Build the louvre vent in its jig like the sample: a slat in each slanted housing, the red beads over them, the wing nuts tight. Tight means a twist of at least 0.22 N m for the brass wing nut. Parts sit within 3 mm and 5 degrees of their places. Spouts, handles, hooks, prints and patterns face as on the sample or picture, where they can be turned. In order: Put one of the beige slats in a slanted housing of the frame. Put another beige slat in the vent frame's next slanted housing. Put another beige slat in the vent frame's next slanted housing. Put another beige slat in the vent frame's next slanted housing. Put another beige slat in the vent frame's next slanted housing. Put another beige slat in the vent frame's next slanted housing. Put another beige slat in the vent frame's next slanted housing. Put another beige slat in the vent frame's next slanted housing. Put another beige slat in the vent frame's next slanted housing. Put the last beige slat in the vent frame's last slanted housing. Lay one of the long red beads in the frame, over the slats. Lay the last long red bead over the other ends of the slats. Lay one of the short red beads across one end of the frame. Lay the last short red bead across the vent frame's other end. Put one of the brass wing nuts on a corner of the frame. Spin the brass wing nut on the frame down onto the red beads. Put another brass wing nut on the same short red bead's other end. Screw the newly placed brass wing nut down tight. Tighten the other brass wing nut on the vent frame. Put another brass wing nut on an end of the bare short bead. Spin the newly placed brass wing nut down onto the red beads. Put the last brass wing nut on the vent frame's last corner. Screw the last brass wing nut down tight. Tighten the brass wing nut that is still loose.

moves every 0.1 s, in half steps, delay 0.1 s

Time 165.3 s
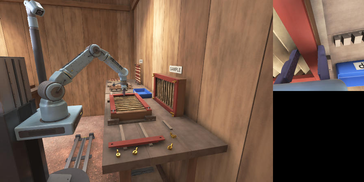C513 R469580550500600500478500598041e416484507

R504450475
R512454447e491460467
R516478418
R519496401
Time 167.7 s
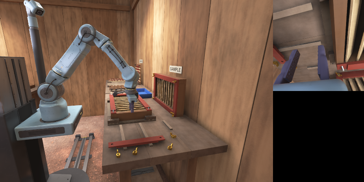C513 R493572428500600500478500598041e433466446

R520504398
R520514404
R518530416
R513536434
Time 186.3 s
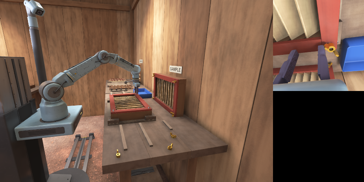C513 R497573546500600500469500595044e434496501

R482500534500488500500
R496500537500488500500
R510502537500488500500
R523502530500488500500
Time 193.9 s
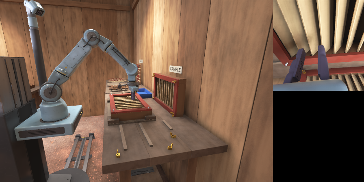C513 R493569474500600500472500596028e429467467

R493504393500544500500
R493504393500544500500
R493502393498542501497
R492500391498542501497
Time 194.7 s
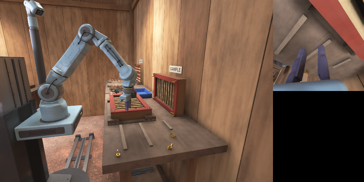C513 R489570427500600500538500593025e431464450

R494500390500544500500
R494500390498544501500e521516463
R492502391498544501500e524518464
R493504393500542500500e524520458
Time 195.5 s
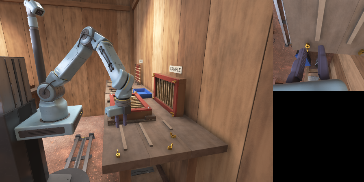C513 R486573380500600500586500550025e441473430

R494554422499530498500
R496540444497522499500
R496526463498514501500
R499512484500508500500
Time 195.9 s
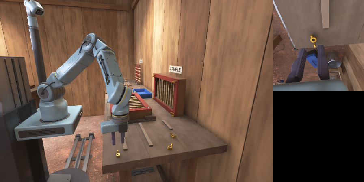C513 R485583365500600500595500532025e448482420

hold
hold
hold
R500508500500498500500
R500518500500496500500
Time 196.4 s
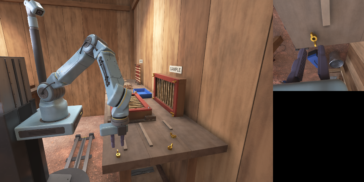C513 R485584363500600500596500530025e449484418

R500532500500496500500
R501540502500496500500
R500540500
R498534501500498500500
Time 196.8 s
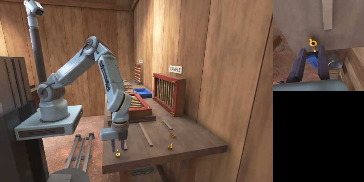C513 R485591364500600500595500532025e451487416

R496526499
R493518498
hold
hold
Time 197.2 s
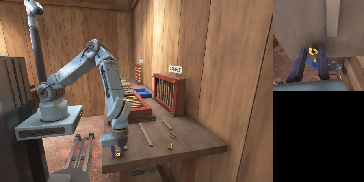C513 R484597363500600500594500533025e452490414

hold
R500500500500500500475
hold
hold
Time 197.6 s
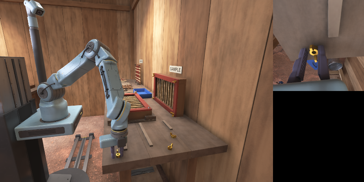C513 R484597363500600500594500533019e452490414

hold
hold
hold
R500492500
R500480500
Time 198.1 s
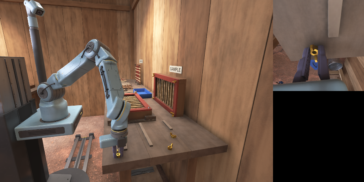C513 R484597363500600500594500533016e452490414

R499458509
R496434525500498500500
R487424549500494500500
R481430574500492500500
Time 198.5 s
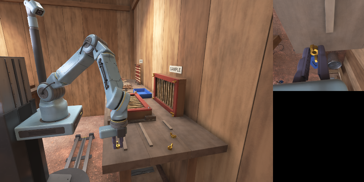C513 R483586367500600500594500534016e449484418

R480438589500490500500
R479442594501490502500
R477450594501490502500
R477462599500490500500e451456567
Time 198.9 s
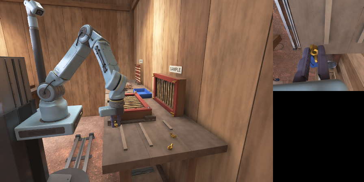C513 R478572386500600500591500541016e439470432

R476476603500490500500
R476488608501490502500
R476496608501488502500
R474500608500488500500
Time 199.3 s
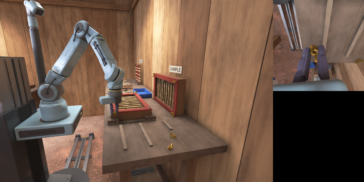C513 R473568409500600500588500548016e428462446

R474500608500490500500
R476500608500490500500
R476500610500488500500
R474500608500488500500
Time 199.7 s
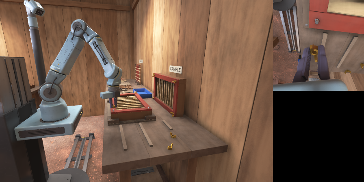C513 R468568433500600499584500555016e419457456

R474500608502488499500
R475500606503490501500
R477500607501490502500
R476500608500490500500
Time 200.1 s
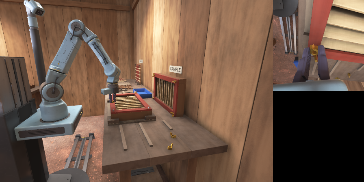C513 R462568456500600500579500561016e410455465

R474500610500488500500
R475500606500488500500
R477500605500490500500e470508548
R476500608502490499500
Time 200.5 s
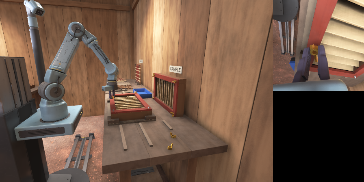C513 R457568480500600499573500568016e403455474

R474500610502488499500
R476500608500488500500
R476500608500488500500
R476500608500490500500
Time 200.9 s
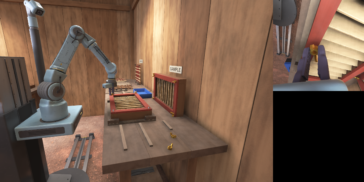C513 R451568504500600499567500574016e397458485

R476500608503490501500
R476502608503488501500
R478506596500490500500
R480512585500492500500
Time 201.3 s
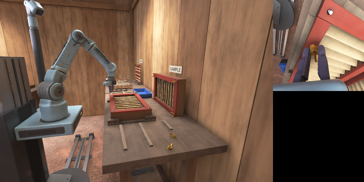C513 R446568528500600500561500579016e393463495

R485514567500492500500
R491514548
R495510527
R497504510
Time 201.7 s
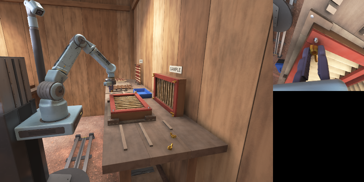C513 R443571541500600499558501582016e392468503

R498500501502498499500
R500500500
R502500499500500500500
R502504499
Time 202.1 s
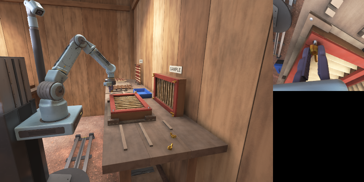C513 R442571541500600500557500582016e391468503

R500512500
R500518500
R500518500
R500516500
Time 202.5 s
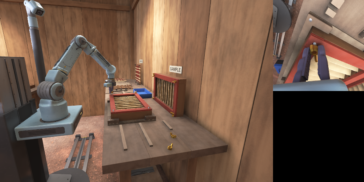C513 R443574541500600500557500582016e392470504

R500514500
R502508499500522500500
R503504497500562500500
R504504494499590498500e465518529
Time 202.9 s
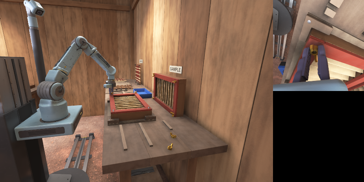C513 R443576541500600500567500574016e392471506

R504504494499600498500
R502504495500592500500
R502502495500572500500
R501502497500544500500
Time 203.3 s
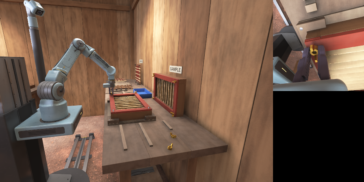C513 R443576540500600500599500516016e386475511

R502502499500520500500
hold
hold
R500502500500500500528
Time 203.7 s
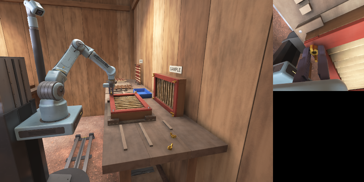C513 R443576540500600500600500502016e384476513

R502500499
R504496501
R506490498
R506486492
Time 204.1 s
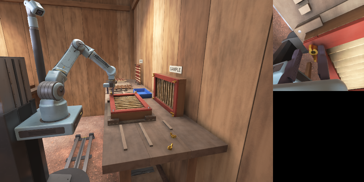C513 R444576540500600500600500502042e384476513

R504488486
R491494480500496500500
R479498475500490500500
R467498484500488500500
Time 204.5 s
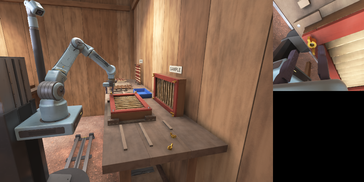C513 R443574536500600500600500504044e384473511

R465500495500490500500
R463502510500488500500
R470500523500488500500
R484500535498488501500
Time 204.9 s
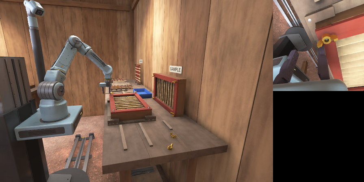C513 R435574537500600500599500514044e379470508

R498502537498488501500
R514502533500490500500
R525500525503490501500
R534500512501488502500
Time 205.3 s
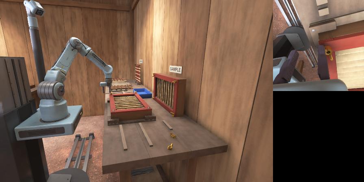C513 R437574544500600500598500522044e381473511

R538500500500488500500
R535500486501488497500
R526500472502488499500
R511500464500490500500
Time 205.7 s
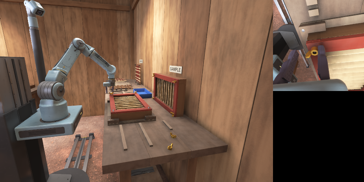C513 R443574542500600500595500530044e386474511

R502500461500490500500
R484500465500490500500
R473500476500490500500
R463500491498488501500
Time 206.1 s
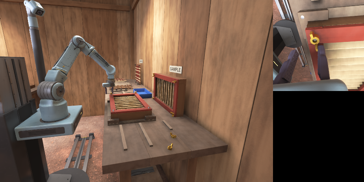C513 R443574535500600501593500537044e387470507

R463500502498488501500
R468502517500488500500
R476502529500488500500
R491500535500490500500
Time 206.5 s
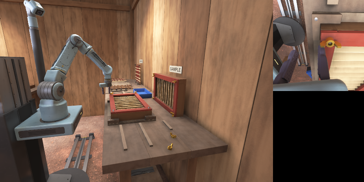C513 R436574537500600500589500545044e384468505

R506500536500490500500
R521500531500488500500
R531500521500488500500
R536500507500490500500
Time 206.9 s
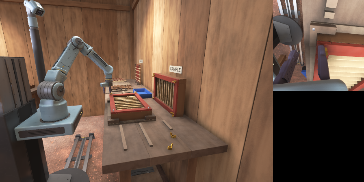C513 R437574543500600500585500553044e384471508

R537502491500490500500
R531500479500488500500
R521500468500488500500
R506500462500490500500
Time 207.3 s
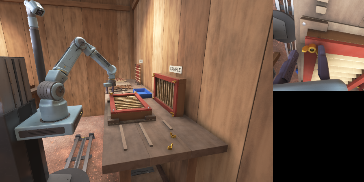C513 R444574541500600499580500560044e390472508

R493500462500490500500
R476500472500488500500
R468500479500488500500
R463500496500490500500
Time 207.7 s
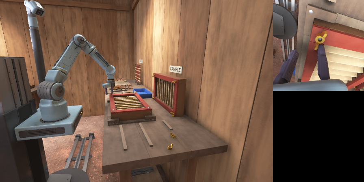C513 R442574534500600500575500566044e391468503

R463500510500490500500
R472500524498488501500
R484500533498488501500
R500502536500490500500
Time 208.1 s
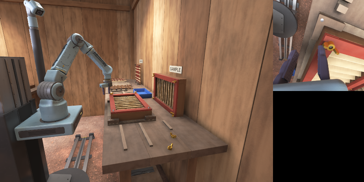C513 R436574537500600500569500572044e387467503

R514502533500490500500
R527500524500488500500
R535500516502488499500e521514512
R538500500502490499500
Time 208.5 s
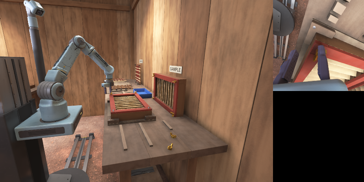C513 R440574544500600500562500578044e389471506

R535500484500490500500
R526500472500488500500
R516500465500488500500
R498500463500488500500
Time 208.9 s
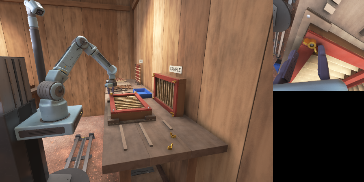C513 R445574540500600500556500583044e393470505

R484500465500490500500
R471500476500490500500
R464500489500488500500
R463502504498488501500
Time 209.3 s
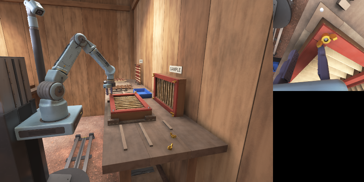C513 R441574534500600500549500587044e393467501

R468502517498488501500
R479500531500490500500
R491500537500490500500
R508500535500488500500
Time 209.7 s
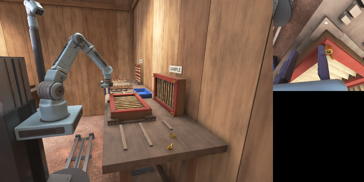C513 R436575539500600500541500591044e390467502

R519502531500488500500
R531500521500490500500
R538500506500490500500
R537500490502488499500
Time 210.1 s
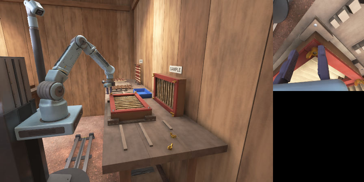C513 R440575543500600499534501594044e392469504

R533500480502488499500
R521500476500492500500
R510500480500494500500
R502500489
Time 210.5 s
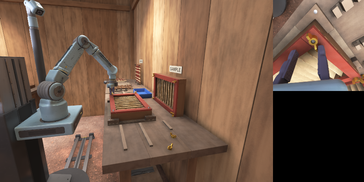C513 R446575539500600500526500596044e397469503

hold
hold
R501502508500500500496
R500502519500500500489
R490506520
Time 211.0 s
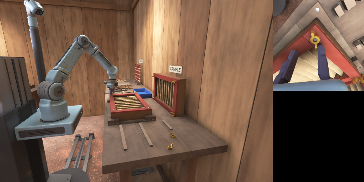C513 R446575539500600500525500597042e398469502

R479510513500500500493
R479512505
R483510499
R490504497
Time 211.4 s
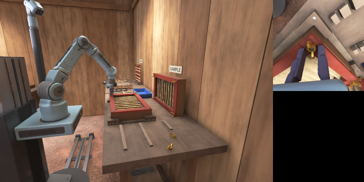C513 R443577542500600500525500597026e396470504

R497500497500500500474
hold
hold
hold
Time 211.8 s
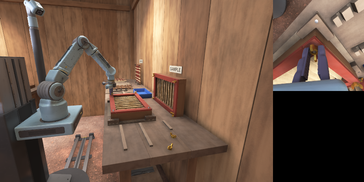C513 R442577542500600500526500597016e396470504

R501500502500506500500
R502500499500536500500
R506500498500570500500
R506500498500584500500
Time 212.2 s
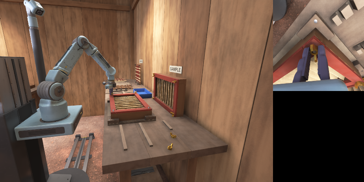C513 R442577542500600500536500593016e395470505

R506500498500588500500
R505500496500588500500
R505500496499588498500e467518526
R505500496499588498500
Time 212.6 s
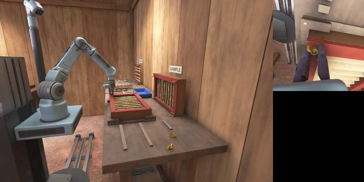C513 R443577540500600500589500545015e388474511

R503500497502586499500
R503500497502570499500
R501500497500552500500
R502500499500532500500
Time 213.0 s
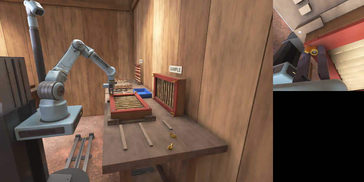C513 R443577540500600500600500496016e383477514

hold
hold
R503500501500504500514
hold
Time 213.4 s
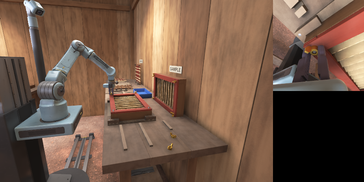C513 R443577539500600500599500484016e382477515

R500500500
hold
R500498500
R502486499
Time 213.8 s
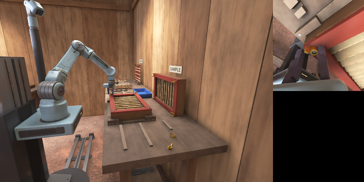C513 R443577540500600500598500482030e382477515

R504472499
R506454500500496500500
R509446501500488500500
R514458504500478500500
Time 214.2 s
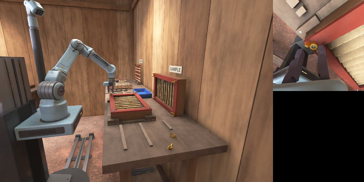C513 R444571540500600500599500484030e382475513

R521478506500468500500
R529494509500456500500
R533500510500448500497
R537504510500440500500
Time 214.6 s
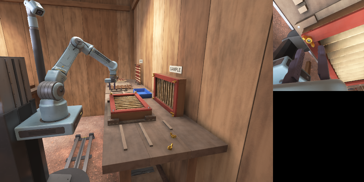C513 R448565541500600500600500508030e386472509

R542504511500434500500
R542504511500434500500
R540504512500434500500
R542504511500432500500
